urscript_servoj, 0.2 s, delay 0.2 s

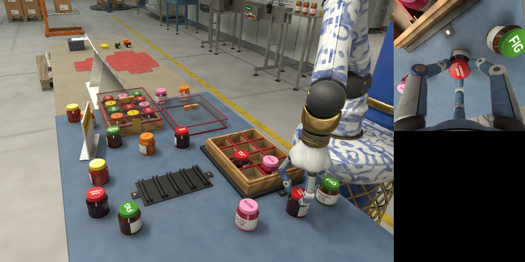R joints -6 24 28 117 -17 43 -73, 408 198 63, 0 -1 -100, -47 88 -1, 37, tips 0 -26 147, 23 14 147, -23 13 146. Torso joints 515. Base. Camera 882 579 545, -38 -78 -49, -90 43 2
servoj([-0.1078, 0.4262, 0.4917, 2.0348, -0.3014, 0.7524, -1.2790])
rq_move(188)
set_thumb([0.000, -0.026, 0.147])
set_index([0.023, 0.014, 0.147])
set_middle([-0.023, 0.013, 0.146])
set_torso([0.515])
set_base([0.000, 0.000, 0.0000])

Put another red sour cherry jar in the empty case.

servoj([-0.0541, 0.3159, 0.5410, 1.9923, -0.2182, 0.8905, -1.3569])
rq_move(215)
set_thumb([0.000, -0.015, 0.142])
set_index([0.008, 0.005, 0.140])
set_middle([-0.010, 0.006, 0.140])
set_base([0.000, 0.000, -0.0001])
